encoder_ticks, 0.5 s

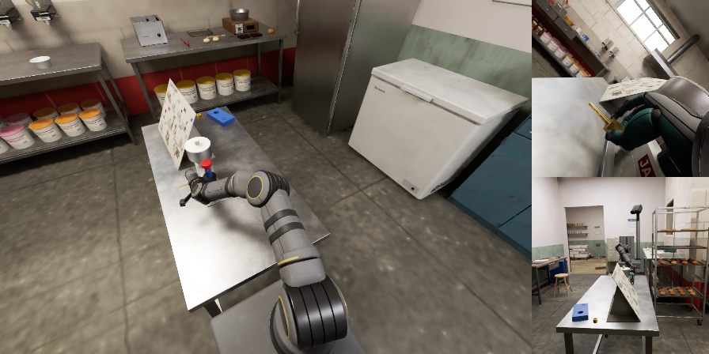R joints 16 76 41 72 20 -34 -55, 723 100 851, 50 0 -87, 87 2 50, 15, tips 15 25 104, 22 53 105, 1 52 105. Torso joints 579. Base. Head -28 46. Camera 11 122 1551, 61 -33 -72, -47 -88 0
2225,2914,2514,2862,2273,1659,1420,15,15,25,104,22,53,105,1,52,105,579,0,0,2048,1728,2576

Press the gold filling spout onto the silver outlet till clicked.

2216,2913,2510,2858,2290,1652,1414,0,17,52,93,18,39,100,5,38,99,579,0,0,2048,1728,2576
